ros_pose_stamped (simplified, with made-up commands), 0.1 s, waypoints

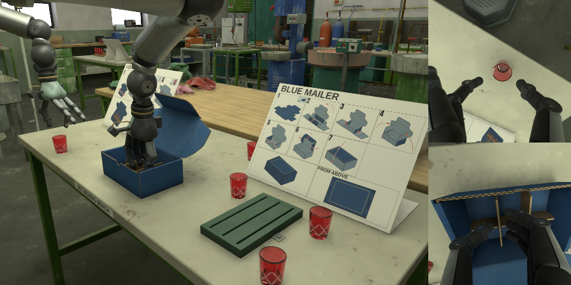R 448 -41 843, 1 12 -99, 4 99 12, 20, tips 0 -20 145, 23 18 147, 0 18 147, -23 18 146. L 375 391 889, 1 -10 -100, -41 91 -9, 60, tips 0 40 145, 23 -103 129, 0 -38 146, -23 -103 129. Base. Camera -22 -822 1220, 65 68 -33, 72 -69 -1
right_pose: {position: {x: 0.4477, y: -0.0410, z: 0.8435}, orientation: {x: 0.018, y: 0.998, z: 0.059, w: 0.003}}
right_gripper: {position: 0.0202}
right_thumb: {thumb_x: 0.0000, thumb_y: -0.0196, thumb_z: 0.1450}
right_index: {index_x: 0.0230, index_y: 0.0182, index_z: 0.1466}
right_middle: {middle_x: 0.0000, middle_y: 0.0183, middle_z: 0.1466}
right_ring: {ring_x: -0.0230, ring_y: 0.0183, ring_z: 0.1465}
left_pose: {position: {x: 0.3745, y: 0.3915, z: 0.8889}, orientation: {x: 0.207, y: -0.977, z: 0.049, w: 0.007}}
left_gripper: {position: 0.0600}
left_thumb: {thumb_x: 0.0000, thumb_y: 0.0398, thumb_z: 0.1448}
left_index: {index_x: 0.0230, index_y: -0.1030, index_z: 0.1287}
left_middle: {middle_x: 0.0000, middle_y: -0.0379, middle_z: 0.1464}
left_ring: {ring_x: -0.0230, ring_y: -0.1030, ring_z: 0.1287}
base: {forward: 0.0000, left: 0.0000, turn_left: 0.000}

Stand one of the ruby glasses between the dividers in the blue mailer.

right_pose: {position: {x: 0.4468, y: -0.0535, z: 0.8817}, orientation: {x: 0.018, y: 0.998, z: 0.059, w: 0.002}}
right_gripper: {position: 0.0209}
right_thumb: {thumb_x: 0.0000, thumb_y: -0.0198, thumb_z: 0.1449}
right_index: {index_x: 0.0230, index_y: 0.0180, index_z: 0.1467}
right_middle: {middle_x: 0.0000, middle_y: 0.0184, middle_z: 0.1466}
right_ring: {ring_x: -0.0230, ring_y: 0.0187, ring_z: 0.1465}
left_pose: {position: {x: 0.3744, y: 0.3915, z: 0.8889}, orientation: {x: 0.204, y: -0.978, z: 0.046, w: 0.007}}
left_gripper: {position: 0.0603}
left_thumb: {thumb_x: 0.0000, thumb_y: 0.0396, thumb_z: 0.1448}
left_index: {index_x: 0.0230, index_y: -0.1032, index_z: 0.1291}
left_middle: {middle_x: 0.0000, middle_y: -0.0384, middle_z: 0.1466}
left_ring: {ring_x: -0.0230, ring_y: -0.1023, ring_z: 0.1290}
base: {forward: 0.0003, left: 0.0000, turn_left: 0.000}
